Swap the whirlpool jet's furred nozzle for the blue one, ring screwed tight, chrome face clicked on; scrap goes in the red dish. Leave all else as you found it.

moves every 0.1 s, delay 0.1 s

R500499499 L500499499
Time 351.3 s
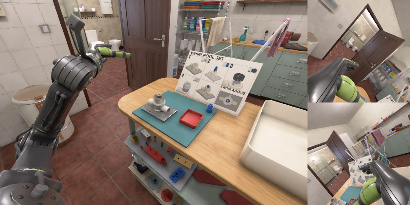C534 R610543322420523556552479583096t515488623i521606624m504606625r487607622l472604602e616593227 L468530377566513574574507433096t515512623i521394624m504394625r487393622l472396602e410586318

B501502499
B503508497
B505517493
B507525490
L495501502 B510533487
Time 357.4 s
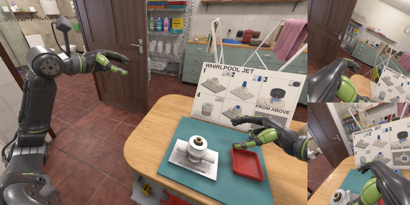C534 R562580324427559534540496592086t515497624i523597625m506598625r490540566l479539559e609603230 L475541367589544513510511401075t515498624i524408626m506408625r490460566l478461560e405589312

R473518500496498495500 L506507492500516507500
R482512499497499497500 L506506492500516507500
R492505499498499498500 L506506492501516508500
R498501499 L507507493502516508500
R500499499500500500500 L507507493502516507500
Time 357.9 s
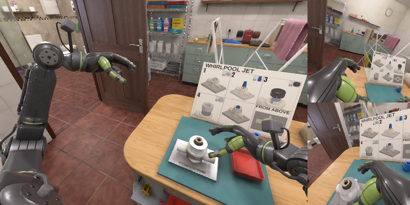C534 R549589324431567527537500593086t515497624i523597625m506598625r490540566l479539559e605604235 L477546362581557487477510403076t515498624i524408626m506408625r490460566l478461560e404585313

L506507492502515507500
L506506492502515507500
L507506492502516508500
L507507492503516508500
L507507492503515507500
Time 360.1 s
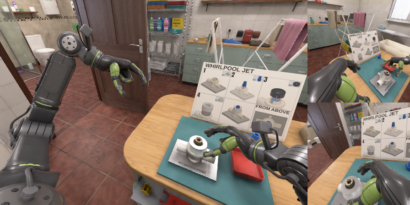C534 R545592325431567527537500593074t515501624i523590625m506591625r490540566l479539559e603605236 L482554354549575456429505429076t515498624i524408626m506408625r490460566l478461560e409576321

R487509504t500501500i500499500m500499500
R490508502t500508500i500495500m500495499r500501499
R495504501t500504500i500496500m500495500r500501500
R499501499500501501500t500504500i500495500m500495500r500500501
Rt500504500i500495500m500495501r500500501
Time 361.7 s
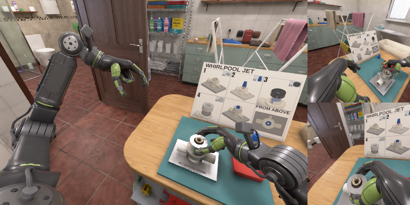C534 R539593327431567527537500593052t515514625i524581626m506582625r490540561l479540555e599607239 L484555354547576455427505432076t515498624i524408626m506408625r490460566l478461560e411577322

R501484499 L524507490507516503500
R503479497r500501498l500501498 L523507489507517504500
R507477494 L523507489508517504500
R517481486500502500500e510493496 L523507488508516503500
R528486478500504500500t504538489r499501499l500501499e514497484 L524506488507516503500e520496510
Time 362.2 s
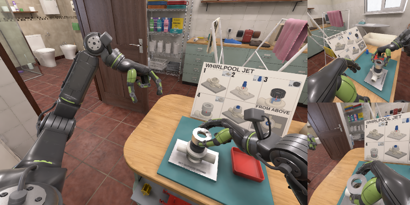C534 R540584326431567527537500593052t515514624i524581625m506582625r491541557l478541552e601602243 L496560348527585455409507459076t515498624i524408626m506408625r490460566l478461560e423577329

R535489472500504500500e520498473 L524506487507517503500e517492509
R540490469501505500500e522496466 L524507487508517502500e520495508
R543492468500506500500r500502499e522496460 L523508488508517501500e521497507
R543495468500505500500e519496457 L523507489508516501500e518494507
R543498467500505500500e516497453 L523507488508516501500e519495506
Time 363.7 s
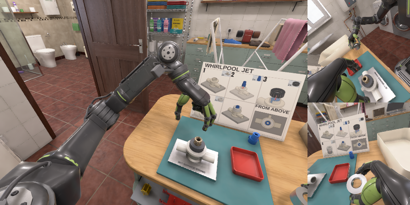C534 R600601284443567548564500577052t515514625i524581625m506582625r490543556l478542551e605604174 L532574332498599490416504555076t515498624i524408626m506408625r490460566l478461560e458573338

R507526493500502500500 L517519490507514498500
R502521497 L510520493504509498500
R499516500 L504518497502504498500
R498509500 L500511499501502499500
hold
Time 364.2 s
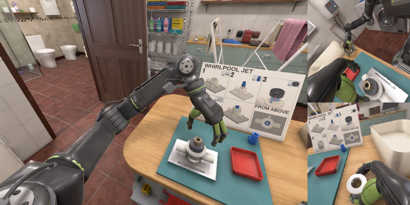C534 R604616281444566550567500574052t515514625i524581625m506582625r490543556l478542551e597609168 L540584328500600500430500571076t515498624i524408626m506408625r490460566l478461560e465577337

hold
hold
R499499500
hold
R498499501 L497499501
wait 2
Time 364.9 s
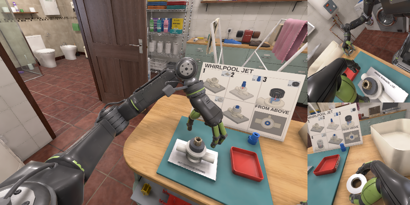C534 R604616281445567550567500574052t516514625i524581625m506582625r490543556l478542551e597609168 L540585328500600500430500572076t515498624i524408626m506408625r490460566l478461560e464577337

R498499500
hold
Rt502531492i498482497m500484496 L498500499t500494500i500503500m500505500
Rt500512498i499493499m500494499 L496505500i500504500
R499498500500501500500t500499500i500501500m500501500 L494512500t500494500m500505500
R499498500500500500500t500498500i500503500m500503500 L493516500t500495500i500504500m500505500
R498497499501499499500t500496500i500505500m500505500 L493516500t500495500i500504500m500505500
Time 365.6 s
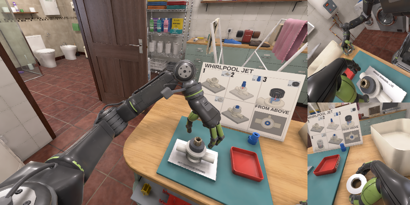C534 R604616281445567550567500574055t516512624i524581625m507582625r490543556l478542551e597609169 L539588328500600500430500572066t515493624i524411626m506413625r490460566l478461560e463579336

R499497499t500484499i500515500m500516500r500499502l500499501 L495514500t500495500i500504500m500505500
R499497499500500500500i500515500r500498506l501498505 L497511499t500496500i500504500m500505500
R502492497t500491500i500507500m500507500r500498504l500498504 L498506499500501500500t500496500i500504500m500505500
R506486493r500497504l501498504 Lt500496500i500504500m501500500
R509481491t499501501m500498500r500498504l500499504 Lt500496500i500505500
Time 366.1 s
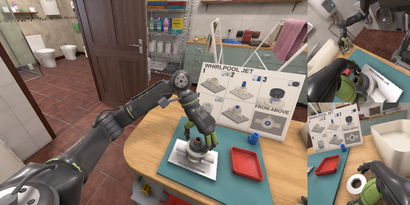C534 R605615281445567550567500574087t516496624i524598626m507598625r490541560l478540555e598608168 L537595328500600500431500572053t515486624i524418626m506419625r490460566l478461560e459583335

R509479490 Lt500496500i500505500
R509478489l500500503 L498499500500499500500t500497500i500501500
R509479489r500501502 Lt500497500m500501500
R508482491 Lt500497500
R506486494 Lt500501500
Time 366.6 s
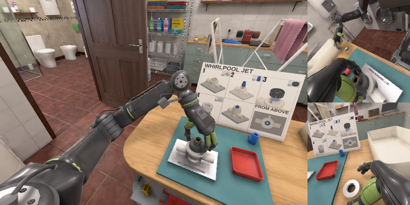C534 R610604275445567550567500574084t515497625i524596626m507596625r490539565l478539559e601602165 L537595328500600500430500572047t515481624i524420626m507418625r490460566l478461560e459583335

R502492497 L499499500t501489498i499507499m499507499r500500499l501500499
R499496499 Lt502474494i499515498m499514497r500500497l501500497
Lt503463487i498520496m499519495
Lr500500497l501500497
Ri499500500 Lt502464486i498521495m500520494r500500497
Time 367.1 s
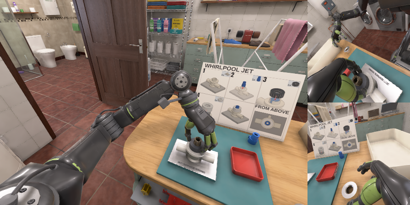C534 R612601274445567550567500574084t515497625i524596626m507596625r490540566l478539560e602601165 L537595328500600500430500572042t516478624i524422626m506420625r490460563l479461557e459583335

Rt500499500i498501500m499495500 Lt502465487l501500498
Rt500497500i496504500m498478494 Lr500500497l500500498
Rt500494499i494507499m499455474
Rt500493498i493507498m500457458 Lr500499497l500500498
Rt500494498i496504498m499476460
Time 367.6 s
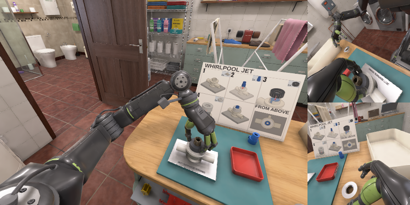C534 R612601274445567550567500574076t515494625i520601625m507569616r490540566l478539560e602601165 L537595328500600500430500572041t517478624i525423625m505420625r490460559l479461554e459583335

Ri496504498m501491477
Rm501498492 Lt501464487r499499498l500499499
Rm500499497
hold
Lr500498499l500499499
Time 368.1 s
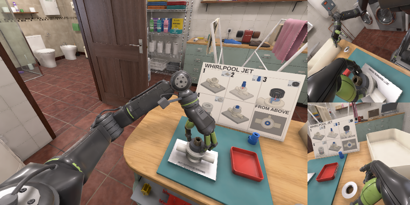C534 R612601274445567550567500574070t515488623i515602625m506544575r490540566l478539560e602601165 L537595328500600500430500572041t516478624i525423625m505420625r490458556l478460552e459583335

hold
L499499500500493500500
L499499500500482500500
L499499501500468500500
L500499502500456499500
L500499503500450499500
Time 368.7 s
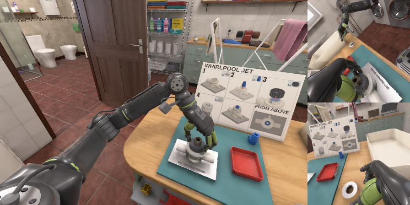C534 R612601274445567550567500574070t515488623i515602625m506543575r490540566l478539560e602601165 L537595328499600500414499551041t511477624i526424625m507419625r490457556l478459551e455584335

L499499503500449499500
L498499504500448499500
L498499505500448500500t504464486i495520495l500499500
L497499505500448500500
L496498504501448500500e528484506
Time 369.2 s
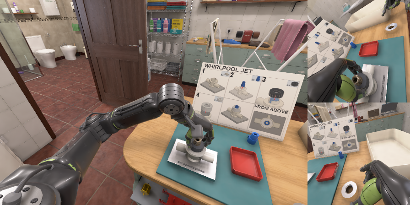C534 R612601274445567550567500574070t515488623i515602625m506543575r490540566l478539560e602601166 L537595328499600499408499461041t516478624i526423625m506420625r490457556l478459551e450585335

L496498504501448500500e527466511
L495499504500450500500e528455510
L495499503500451501500e529438508
Re499503501 L494499503500452501500e530425503
L493499503501451501500t497465486m501519495e531427494
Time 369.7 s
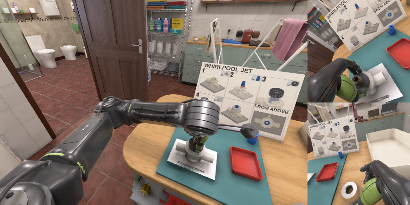C534 R612601274445567550567500574070t515488623i515602625m506543575r490540566l478539560e602601165 L538595328501600499476499403041t520477624i525422625m506420625r490457556l478458551e465566339

L493499503500449502500e534442487
L492498502500453502500e530458485
L492498501500462501500t496463486i497520496m500516496e523473487
L492499500500476501500t497478494i498511498m500509498e514484491
Lt500497500i500501500m499500500e507489494
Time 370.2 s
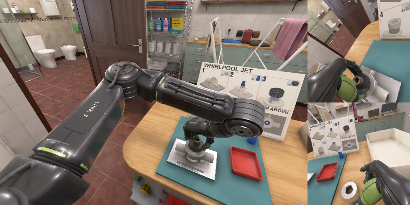C534 R612601274445567550567500574070t515488623i515602625m506543575r490540566l478539560e601601165 L537595329501600500557499418042t519480624i524424625m507423625r490457556l478458551e480538333

L493499499500503502500t501500500i500497500m499497500e500487496
L494499499500515501500t500501500i500495500m500495500e494480496
L496499500501528501500t498507499i500492500m500492500r500501501l500501501e485479498
L498499501501541501500t495506499i500495500m500497500r500501502e474486503
L498500500500549500500t493505499i499499500m500500501r500502506l500501504
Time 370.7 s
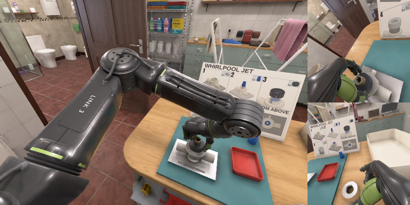C534 R612601274445567550567500574070t515488623i515602625m506543575r490540566l478539560e602601165 L537595329500600500544500410053t521487624i524419625m507418625r490457556l478458551e479529332

L498499500500552500500t496500500r500501504l502503505e455500509
L498499500500552500500m500501500r500501507l501502505
L498499499500552500500r500501505l501501504e450510506
L498499499500551500500r500501503
L498499500500549500500r500500502
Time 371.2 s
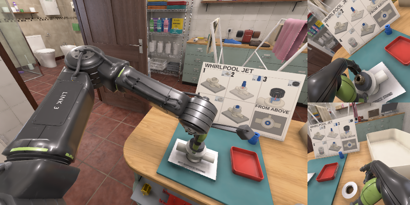C534 R612600274445567550567500574070t515488623i515603625m506543575r490540566l478539560e602601165 L537595328499600500451499413057t515489624i523418625m507418625r490459564l479461558e455530336

L499500500500546499500r500500501l500500501e465513499
L499499500500542499500
L498499500499538500500
L499499500499537500500
L499500500499537499500e498513503
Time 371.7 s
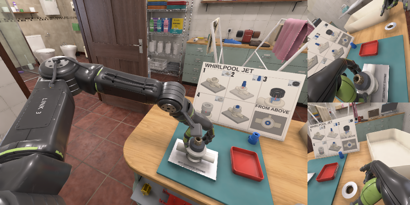C534 R612600274445567550567500574070t515488623i515603625m506543575r490540566l478539560e602601165 L537594328499600500402499479057t515489624i523417625m507417625r490460566l478461559e439536336

L498500500500536499500
L498499500501538500500
L499500500500543501500
L499500500500548500500m500501500e530514506
L499500499500550500500
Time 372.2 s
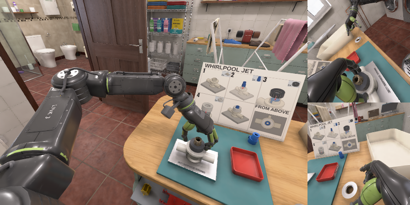C534 R612601274445567550567500574071t515488623i515603625m506543575r490540566l478539560e602601165 L537595329499600500413499550057t515489624i523417625m506417625r490460566l478461559e443546338

L499499499500552500500
L499499499500553500500e550506500
L499499500500553500500
L499499500501552500500e548497492
L499500499501553501500e546491488
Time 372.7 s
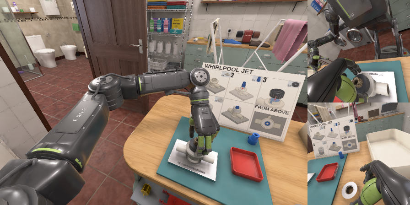C534 R612601274445567550567500574071t515488623i515603625m506543575r490540566l478539560e602602165 L537595328500600499493501600056t515489624i523418625m506418625r490460566l478461559e467551339

L499499499502553501500e542478485
L499499500502553500500e536470483
L499499501501553500500e530473483
L500499500501549501500t500494500i500505500m500505500e523477484
L500499500501539500500t499499500e515481488
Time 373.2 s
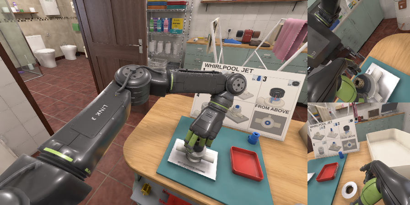C534 R612600274445567550567500574071t515488623i515603624m506543575r490540566l478539560e602601165 L537595328500600499580500559057t516489624i523418625m506418625r490460566l478461559e487540332

L500500500501527500500i500505500m500505500
Lt499501500i500505500m500505500
Li500505500m500505500
Li500505500m500505500
Lt500497500i500501500m500501500
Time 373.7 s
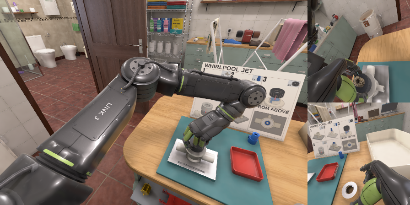C534 R612600274445567550567500574071t515488623i515604624m506543575r490540566l478539560e602601165 L537595328500600500598500521048t515489624i523426625m506426625r490460566l478461559e491535328

Lt501481498i499507499m500507498r500500498l501499499
Lt502468493i499514496m499514495r500500497l501500497
Lt504462489i498519495m499518493r500500497l501500497
Lt504464490r500500497
Lt504462489i498521495m500520493r500500497l501500498
Lr500500497l500500498
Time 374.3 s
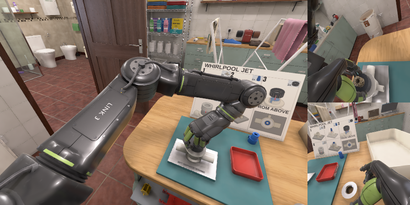C534 R612601274445567550567500574071t515488623i515604624m506543575r490540566l478539560e602601165 L537595328500600500598500522042t514484624i524427625m506427625r490460563l479461556e491535328

L498499500500494500500r500500497l500500498e500498499
L498499500500483500500r500500497l500499498
R499499500 L499499500500470499500
L498499500500457499500t506461488r500499498l500499498e488505508
L498499500500450499500
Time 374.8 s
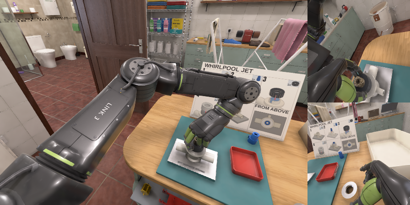C534 R612601274445567550567500574071t515488623i515604624m506543575r490540566l478539560e602601166 L537595328500600500589500546042t513485624i525428625m507428625r490460558l479460553e489536329

L498499501500447499500e473501512
L498499501499447499500t507461488r499499499l500499499
L497499501500447499500
L497500501500446500500e452507513
L497499501500446500500t508461488r500498499l500499500
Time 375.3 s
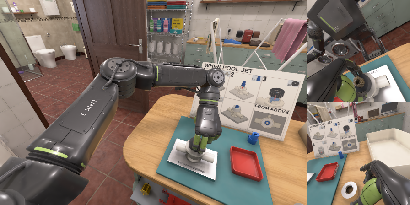C534 R612601274445567550567500574071t515488623i515604624m506543575r490540566l478539560e602601165 L538595328500600500511500599042t513485624i525428625m507428625r490459557l478459551e473537336

L496499501500447499500
L496499501501447499500
L496499500501448499500e457482493
L495500500500450499500e467472488
L495500499500453500500e480463484
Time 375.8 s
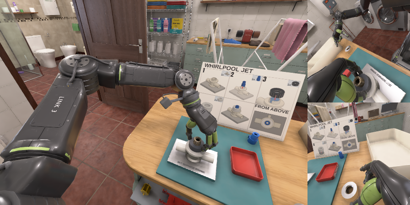C534 R612601274445567550567500574071t515488623i515604624m506543575r490540566l478539560e602601165 L538595328500600500422500563042t514484624i525427626m507427625r490457556l478458551e448534336

L496499498500458500500i497522493m499521492e494455480
L496500497500463500500e510445472
L496500497500468500500e525440464
L496500497501475501500e526453467
L496500497501479501500e518474479
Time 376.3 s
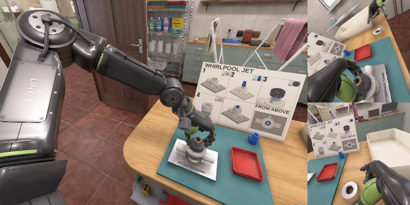C534 R612601273445567550567500574071t515488623i515604624m506543575r490540566l478539560e602601165 L538595329501600499400501491042t515484624i525427625m506427625r490457556l478458551e448508323

L495500497500481501500e511486488
L496500497500482501500e508492493
L496500497500482501500e504499499
L496500496500475501500e502509508
L497500497500462500500e508518517
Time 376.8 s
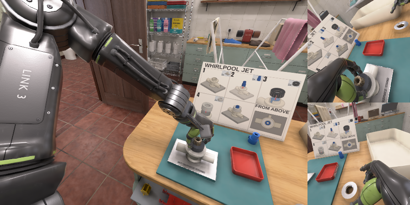C534 R612601274445567550567500574071t515488623i515604624m506543575r490540566l478539560e602601165 L538594329500600500411500455042t516483624i525426625m506427625r490457556l478458551e453501317

L497500497500452500500e520522519
L498499497500448500500e536513508
L498499497500447501500
L499499497500447501500
L499500497500447500500e543517501
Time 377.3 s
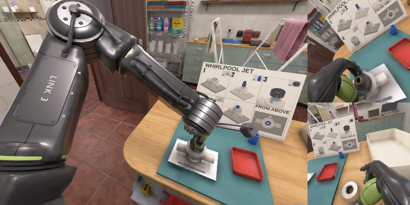C534 R612601273445567550567500574071t515488623i515604624m506543575r490540566l478539560e602601165 L538595329501600499477500403042t517483624i525426625m506427625r490457556l478458551e467508322

L499499498500448500500e537525506
L499499498499453501500
L499500498500463501500
L499499498500476500500t502478496i498513498m500511497
L499499499500490500500t500498500i500501500m500501500
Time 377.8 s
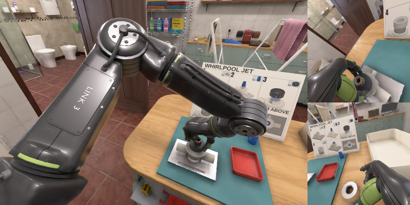C534 R612601274445567550567500574071t515488623i515604624m506543575r490540566l478539560e602601165 L537595329500600500562500422042t517484624i525427625m506428625r490457556l478458551e485516322

L500500499500503500500t500502500i500498500m500498500
L500500499500516500500t500503500i500496500m500496500
L499499499499529500500t499508500i500492500m500491500r500501502l500501501
L499499500500542500500t498505500i499492500m500491500r500502504l501502503e474492505
L499499500500549500500t498502500r500503505l501502506
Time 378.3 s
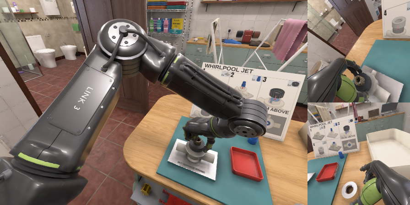C534 R612601274445567550567500574071t515488623i515604624m506543575r490540566l478539560e602601166 L537595329500600500550500413052t517489625i525421626m506422626r490457556l478458551e483515323

L498499499500552500500t499498500i499500500m500499500r500501506l500501504
L498499500500552500500m500501500l500500502e452504513
L498499500500552499500m500502500r500499503l500500502
L498499500500552499500r500500502e450513510
L498499500500551500500
